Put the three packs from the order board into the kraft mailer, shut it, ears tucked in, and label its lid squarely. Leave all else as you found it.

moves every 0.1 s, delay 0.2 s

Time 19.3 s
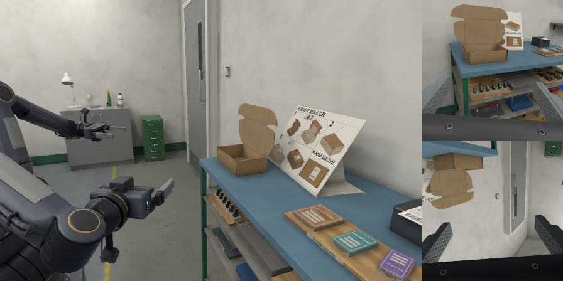C515 R458562379520507598402504520110e383516337 L394562506600507494494502400110e317517446

hold
R500498500 L500498499
R500493500e500493500 L500493499e500493500
R500486499e501485500 L500485500e500485501
R500480499e500480500 L500479500e500480500
R499475500e497480501 L500475499e499479498
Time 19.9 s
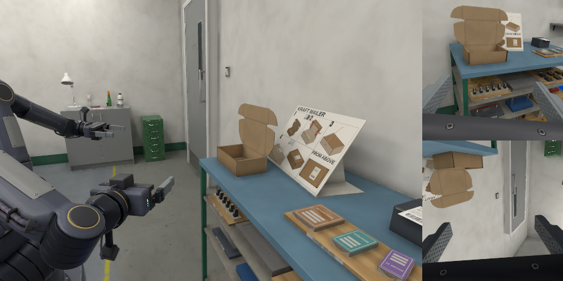C515 R458559379520507598402504520110e382513337 L394559506600507494494502400110e317514446

R499473500e496479501 L499474499e499479497
R500477499e499480500 L499477500e500479499
R500480499e501480499 L500480500e500480500
R500480500e501479500 L500480499e500480500
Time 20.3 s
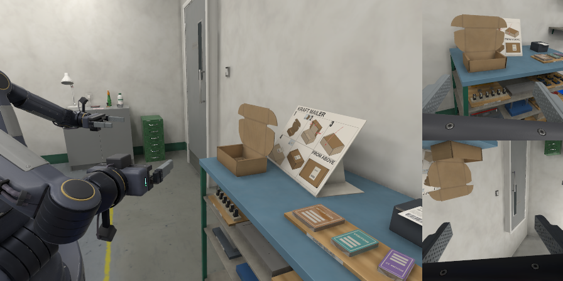C515 R458548379520507598402504520110e381504337 L394548506600507494494502400110e317505445

R500480500e501479500 L500480499e500480500
R500480499e501479500 L500480500e500480500
R500479499e500479500 L500478500e500479500
R500480500e500479500 L500479500e500479500
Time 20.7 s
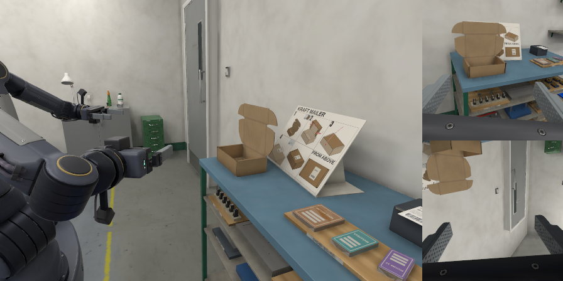C515 R458539379520507598402504520110e382495337 L394539506600507494494502400110e316496445

R500479500e500479500 L500479499e500479500
R500480499e500480500 L500480499e500480500
R500482499e501480499 L499482500e501480501
R499488499e504481499 L499488500e502482504
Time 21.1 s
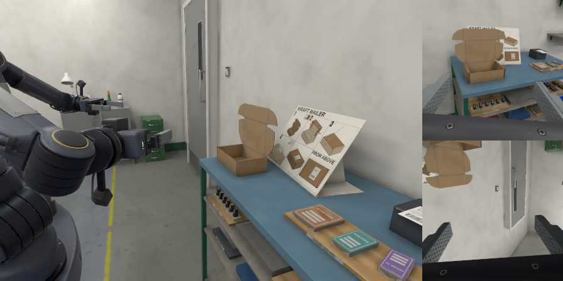C515 R459529379520507598402504520110e382486337 L394529506600507494494502400110e316487445

R499495500e503490499 L500495499
hold
hold
hold
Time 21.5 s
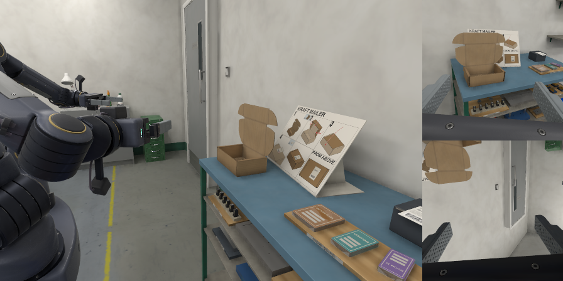C515 R458527379520507598402504520110e383481336 L394528506600507494494502400110e317482446

hold
R504501501497497495500
R508503502493493490500
R512505504490488484500
R514506505488486481500
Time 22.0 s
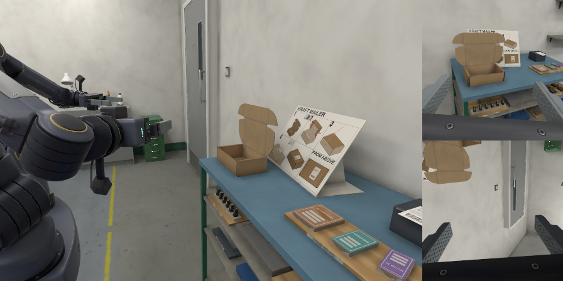C515 R459528380517509598402509516110e386481335 L394527506600507494494502400110e317482446

R515507505486485479500
R516507504486485479500
R517507505486485479500
R518506505486485478500
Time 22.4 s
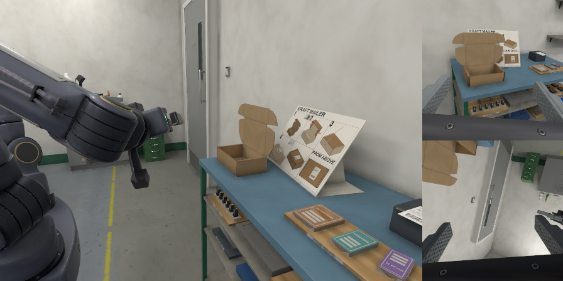C515 R466531382501526597408538491110e397481330 L394527506600507494494502400110e317482446

R519505505486485478500
R520505504487485479500
R521505504486485479500
R522504504486486479500
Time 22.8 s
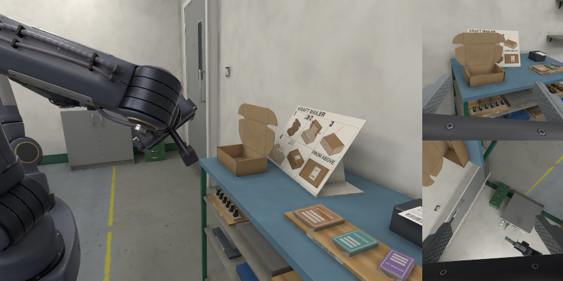C515 R474534384491547588430560461110e406482328 L394527506600507494494502400110e317482446

R523504505486485478500
R524505505486485478500
R524509504487485479500
R524514504487485479500
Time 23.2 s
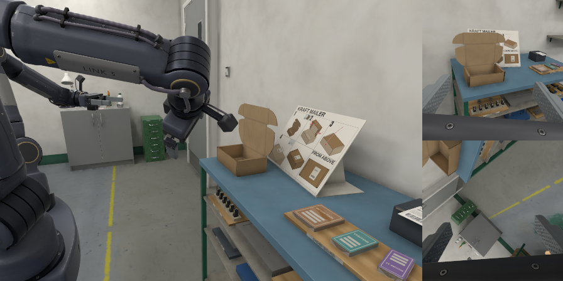C515 R484536386491568573463566434110e415484327 L394527506600507494494502400110e317482446

R524521504486485478500
R523526504486485478500
R523532503486485478500
R522537502486486478500
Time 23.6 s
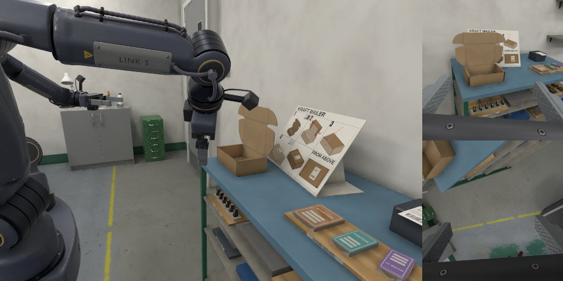C515 R497545389502584554506554416110e424486328 L394527506600507494494502400110e317482446

R521544502486486478500
R521548503486485479500
R521549502487486479500
R520549502487486479500
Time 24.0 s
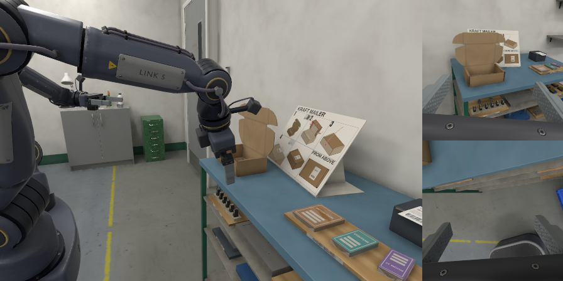C515 R505561390517590539535532412110e430488330 L394527506600507494494502400110e317482446

R515538502489489483500
R510527501492492488500e514507505
R505514500496496494500
hold
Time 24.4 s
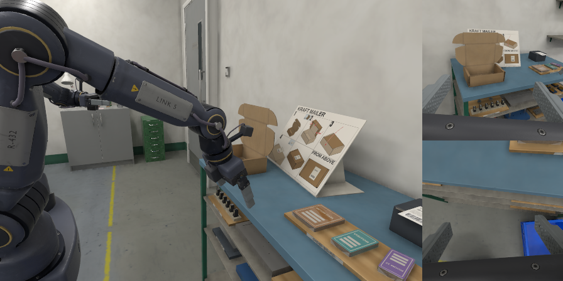C515 R514580391535589528557503418110e438491333 L394527506600507494494502400110e317482446

hold
hold
hold
hold
R498499498
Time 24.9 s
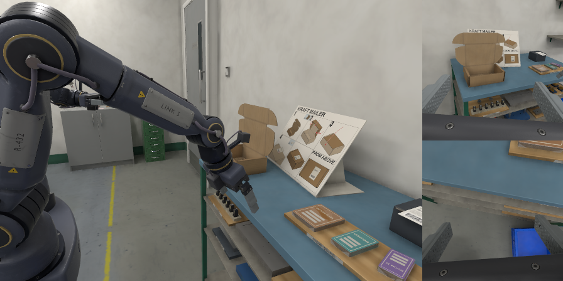C515 R515582391538589527559500419110e439491333 L394527506600507494494502400110e317482446

hold
hold
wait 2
B506502496
B517505489
